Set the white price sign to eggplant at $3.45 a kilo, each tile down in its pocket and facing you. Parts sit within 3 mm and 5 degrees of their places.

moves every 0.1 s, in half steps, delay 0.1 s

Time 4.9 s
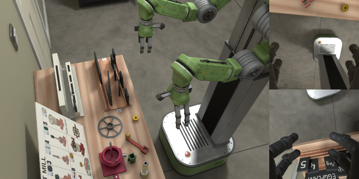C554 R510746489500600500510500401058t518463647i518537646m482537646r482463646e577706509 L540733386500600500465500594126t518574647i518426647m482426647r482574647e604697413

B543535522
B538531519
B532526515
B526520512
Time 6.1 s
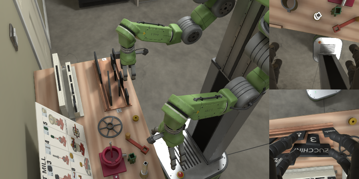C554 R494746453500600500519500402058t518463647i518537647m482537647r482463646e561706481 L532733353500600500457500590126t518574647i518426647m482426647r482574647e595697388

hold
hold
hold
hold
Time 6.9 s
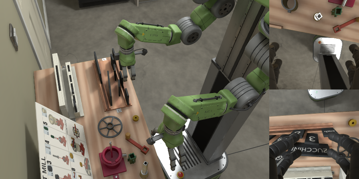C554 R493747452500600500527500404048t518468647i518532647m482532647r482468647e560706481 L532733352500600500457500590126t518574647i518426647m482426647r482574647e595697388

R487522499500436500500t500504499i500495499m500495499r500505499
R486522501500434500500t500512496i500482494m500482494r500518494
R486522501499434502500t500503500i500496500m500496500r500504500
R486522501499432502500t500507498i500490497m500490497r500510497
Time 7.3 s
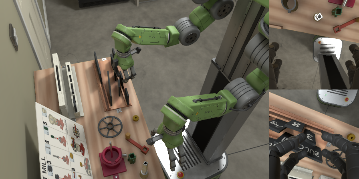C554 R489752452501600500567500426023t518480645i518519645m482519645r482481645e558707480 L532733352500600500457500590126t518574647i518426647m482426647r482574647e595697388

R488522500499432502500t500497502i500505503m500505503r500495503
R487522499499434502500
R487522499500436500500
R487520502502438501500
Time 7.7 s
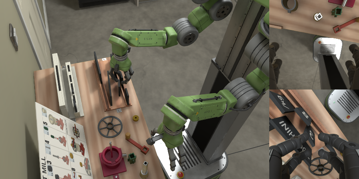C554 R486757452500600500595500468019t518482646i518517646m482517646r482483646e557707480 L532733352500600500457500590126t518574647i518426647m482426647r482574647e595697388

R490514501501452503500
R496510500499470502500
R499504502499486502500
hold
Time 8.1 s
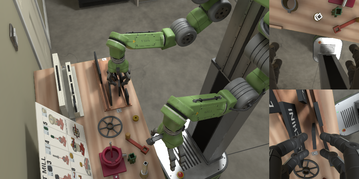C554 R483761452500600500600500505022t518481647i518519647m482519647r482481647e555707479 L532733352500600500457500590126t518574647i518426647m482426647r482574647e595697388

R502498501500500500500
hold
hold
R503514502t500503500i500497500m500497500r500503500
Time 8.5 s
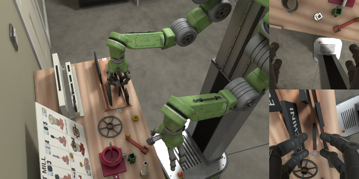C554 R483761452500600500600500506022t518481647i518519647m482519647r482481647e555707479 L532733352500600500457500590126t518574647i518426647m482426647r482574647e595697388

R503526502t500505500i500495500m500495500r500505500
R504526500t500505500i500495500m500495500r500505500
R502518501t500505500i500495500m500495500r500505500
R502510501t500505500i500495500m500495500r500505500
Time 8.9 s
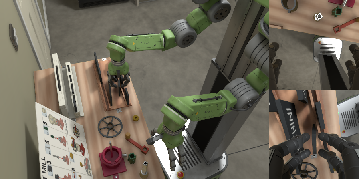C554 R484765452500600500600500506013t518485647i518515647m482515647r482485647e555709479 L532733352500600500457500590126t518574647i518426647m482426647r482574647e595697388

Rt500505500i500495500m500495500r500505500
Rt500505500i500494500m500494500r500506500
R502496501t500501499i500498499m500498499r500502499
R502484501t500505497i500491496m500491496r500509496
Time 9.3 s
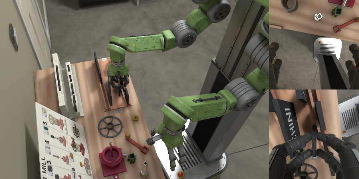C554 R484766452500600500600500506005t518490647i518511648m482511648r482490648e555709479 L532733352500600500457500590126t518574647i518426647m482426647r482574647e595697388

R502466501t500511495i500483492m500484492r500516492e498480499 Le500502500
R502444501t500514494i500480490m500480490r500520490
R502430501500498500500
R492422498e477486492
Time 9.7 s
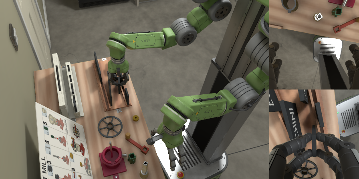C554 R483759452500600500600500506003t518491646i518510647m482509646r482491646e555706479 L532733352500600500457500590126t518574647i518426647m482426647r482574647e595697388

R475420491500496500500e459488484
R448436483500492500500e437480477
R424456476501490498500
R412478474501490498500
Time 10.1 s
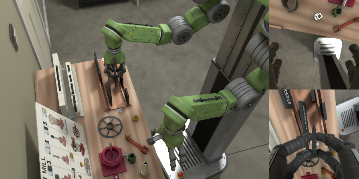C554 R475743449500600500599500511002t518491646i518510647m482509646r482491646e542700474 L532733352500600500457500590126t518574647i518426647m482426647r482574647e595697387

R408494472500490500500
R408506472499490502500
R413514472499490502500
R420524476498490503500
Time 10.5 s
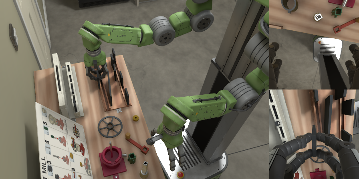C554 R455742443501600501598499518002t518491646i518510647m482509646r482491646e523696467 L532733352500600500457500590126t518574647i518426647m482426647r482574647e595697388

R424532476498492503500
R429538476498492503500
R432538478498492503500
R448532483498494503500
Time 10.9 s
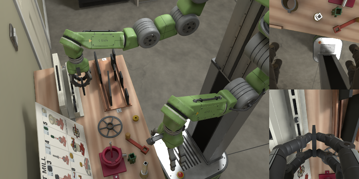C554 R440748438501600500597499524002t518491646i518510647m482509646r482491646e512695464 L532733352500600500457500590126t518574647i518426647m482426647r482574647e595697388

R467522489498496503500
R485512494
hold
hold
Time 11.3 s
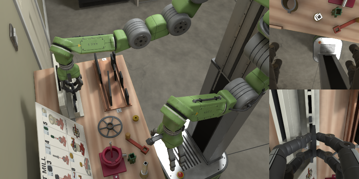C554 R432754435501600500596499527002t518491646i518510647m482509646r482491646e504694461 L532733352500600500457500590126t518574647i518426647m482426647r482574647e595697388

hold
R494504499502498501500
R488508498503498499500
R490508497 L500500500
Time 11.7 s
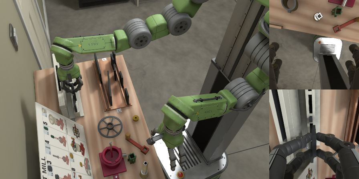C554 R431754435500600501596500528002t518491646i518510647m482509646r482491646e503693460 L532733352500600500457500590126t518574647i518426647m482426647r482574647e595697388

R497508498
R502510501
R503512502
R505516503500500504500
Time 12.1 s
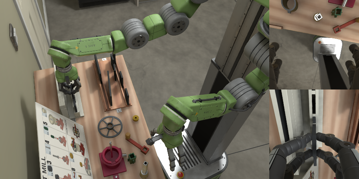C554 R429757435501600501596499528002t518491646i518510647m482509646r482491646e502694460 L532733352500600500457500590126t518574647i518426647m482426647r482574647e595697388

R503518502497500510500
R504520500494500519500
R506518501492500527500
R508516502493500526500
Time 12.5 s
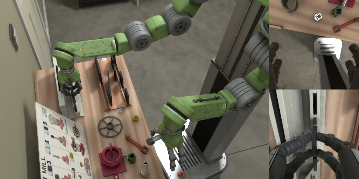C554 R430761435491600498596510528002t518491646i518509646m482509646r482491646e510702463 L532733352500600500457500590126t518574647i518426647m482426647r482574647e595697388

R506512501495500522500
hold
hold
hold
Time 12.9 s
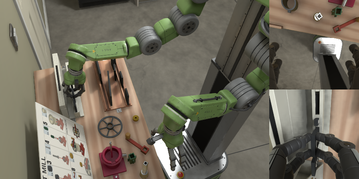C554 R430764435479598495594522527002t518490647i518509646m482509646r482490647e516707465 L532733352500600500457500590126t518574647i518426647m482426647r482574647e595697388

Rt500514493i500482491m500483492
Rt500511495i500486494m500487494r500515493
R502500501t500504498i500495498m500495498r500505498
Rt500499500i500501500m500501500r500499500
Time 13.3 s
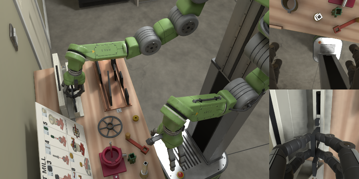C554 R430764435479598495594522527003t518490647i518509646m482509646r482490647e516707465 L532733352500600500457500590126t518574647i518426647m482426647r482574647e595697388

R502500501t500499500i500501500m500501500r500499500
Rt500499500i500502500m500502500r500499500
Rt500498500i500502500m500502500r500498500
R502498501t500495499i500506500m500506500r500495499
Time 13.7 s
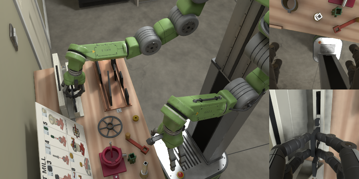C554 R430764435478598495594522527008t518487647i518512646m482511646r482487647e516707465 L532733352500600500457500590126t518574647i518426647m482426647r482574647e595697388

R502484501t500493499i500508500m500508500r500493499
R506468506m500506501
R522462522501502498500t500498500r500497500
R544468540501504494500
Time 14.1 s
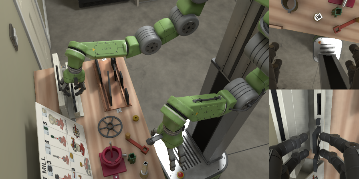C554 R431760436478598495594522527021t518481646i518518646m482518646r482481646e516706465 L532733352500600500457500590126t518574647i518426647m482426647r482574647e595697388

R559480558502504492500
R569492570503504490500
R573500575501504489500
R573502575501504489500
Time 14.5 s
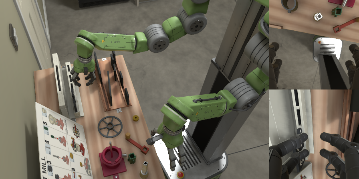C554 R444756448483599497595517524022t518481646i518519646m482519647r482481646e525708471 L532733352500600500457500590126t518574647i518426647m482426647r482574647e595697388

R571502574502504488500
R571500574504506489500
R572502572504506489500
R574504573502504488500
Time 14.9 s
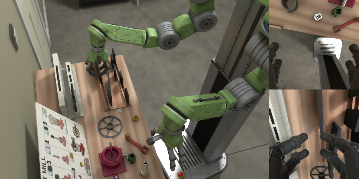C554 R459756465490600498597510521022t518481646i518519646m482519647r482481646e538710477 L532733352500600500457500590126t518574647i518426647m482426647r482574647e595697387

R572510572502504488500
R566518566503504490500
R549518552502504492500
R532514534502502492500
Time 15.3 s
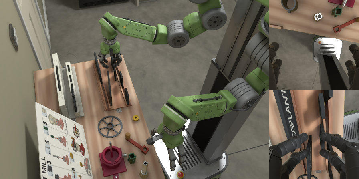C554 R473759479497600499598503518022t518481646i518519646m482519647r482481646e550711481 L532733352500600500457500590126t518574647i518426647m482426647r482574647e595697387

R516508516
hold
hold
hold
